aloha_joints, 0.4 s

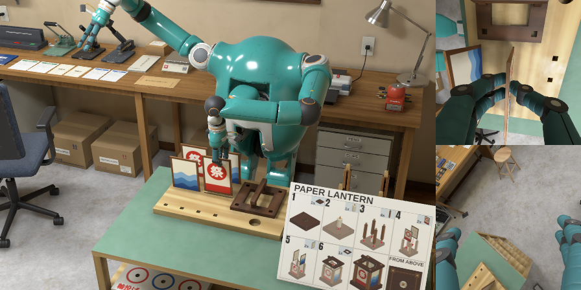R joints 41 120 2 97 -83 88 -25, 405 -522 525, 59 -29 -75, -68 -68 -28, 126, tips 0 -75 146, 12 74 147, -12 74 147. L joints 91 33 -66 88 -85 97 77, 436 17 179, -13 -1 -99, 99 6 -13, 0, tips 0 8 145, 12 -8 146, -12 -7 146. Torso joints 482. Base. Camera 1924 715 1221, -78 -37 -51, -41 91 -3
[1.593, 0.583, -1.153, 1.531, -1.484, 1.697, 1.338, 0.00, 0.000, 0.008, 0.145, 0.012, -0.008, 0.146, -0.012, -0.007, 0.146, 0.719, 2.090, 0.027, 1.688, -1.441, 1.528, -0.443, 1.00, 0.000, -0.075, 0.146, 0.012, 0.074, 0.147, -0.012, 0.074, 0.147, 0.482, 0.000, 0.000, 0.000]

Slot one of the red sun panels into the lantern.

[1.616, 0.587, -1.139, 1.525, -1.462, 1.719, 1.341, 0.00, 0.000, -0.010, 0.136, 0.012, 0.006, 0.140, -0.012, 0.006, 0.140, 0.720, 2.089, 0.027, 1.688, -1.442, 1.529, -0.443, 1.00, 0.000, -0.075, 0.146, 0.012, 0.074, 0.147, -0.012, 0.074, 0.147, 0.482, 0.000, 0.000, 0.000]
